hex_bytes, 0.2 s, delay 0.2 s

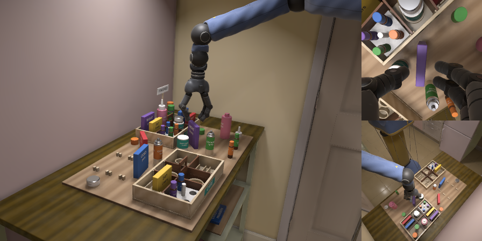R 85 414 1228, 0 100 0, 94 0 33, 43, tips 0 -34 177, 15 32 178, -15 32 178. Base. Camera 568, 2 34 94, 100 -5 0

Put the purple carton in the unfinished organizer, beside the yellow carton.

7FC8008068017EF803B77800800800800800800800800800800800800
